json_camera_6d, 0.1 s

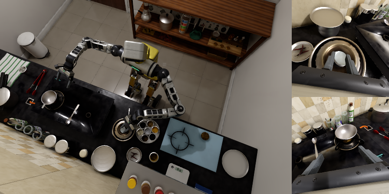R -664 -116 1186, -48 81 35, -80 -56 21, 110. L -172 249 1138, -62 59 51, -53 -80 29, 33. Base. Camera 1309, -1 -33 -94
{"right": {"position": [-0.664, -0.116, 1.186], "rotation": [-0.361, 0.179, -0.915, -0.801, -0.562, 0.207], "gripper": 0.110}, "left": {"position": [-0.172, 0.249, 1.138], "rotation": [-0.578, 0.094, -0.811, -0.529, -0.799, 0.285], "gripper": 0.033}, "base": [0.000, 0.000, 0.000]}

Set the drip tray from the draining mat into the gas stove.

{"right": {"position": [-0.664, -0.116, 1.187], "rotation": [-0.361, 0.179, -0.915, -0.801, -0.562, 0.207], "gripper": 0.110}, "left": {"position": [-0.226, 0.233, 1.144], "rotation": [-0.603, 0.039, -0.797, -0.446, -0.845, 0.295], "gripper": 0.035}, "base": [0.000, 0.000, 0.000]}
